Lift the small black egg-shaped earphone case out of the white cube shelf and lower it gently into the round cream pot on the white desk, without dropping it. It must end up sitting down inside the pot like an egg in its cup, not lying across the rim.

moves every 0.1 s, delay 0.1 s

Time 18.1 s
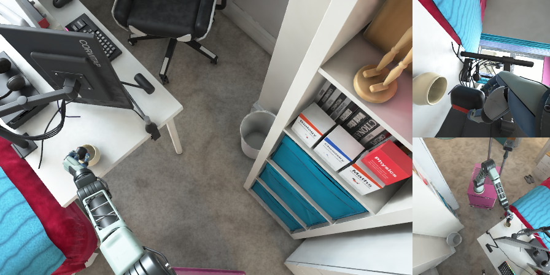C571 R383790334503556583403483515024t513513605i513562605m505538552r491536547l482535543e465703233

hold
R496505505500499499500
R492511510500498498500
R491515513500497497500
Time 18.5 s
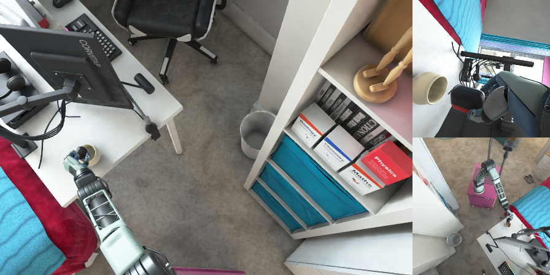C571 R382790335503556583402484515024t513513605i513562605m505538552r491536547l482535543e464704234

R491514512501497498500
R492515510500498498500
R494513506499498498500
R498511503498499498500
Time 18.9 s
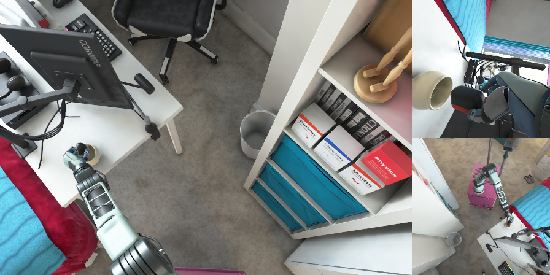C571 R378798340502556583401487511024t513513605i513562605m505538552r491536547l482535543e460708241

R501509500498500498500
R502506497496500497500
R502505496494500496500
R500506498494500496500
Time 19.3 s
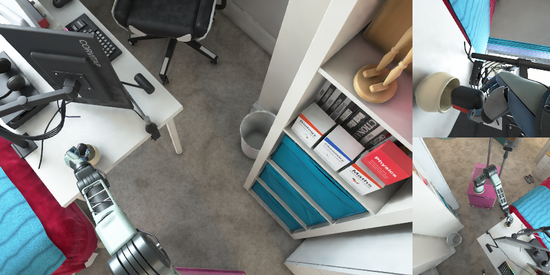C571 R378803341504559581401492510024t513513605i513562605m505538552r491536547l482535543e458709244

R498508501495500496500
R497510503495500496500
R497510503495500496500
R498510502496500498500
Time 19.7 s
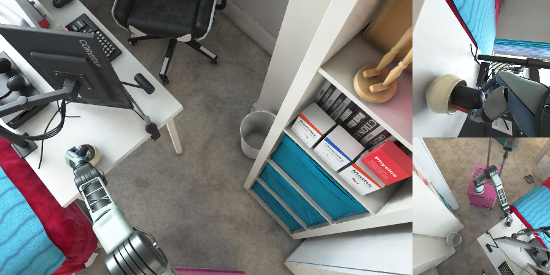C571 R377807341507565575401499511024t513513605i513562605m505538552r491536547l482535543e455711245

R499511501497500499500
R500511501t501526493i503478494
R500509500499500500500
R501507500498500500500
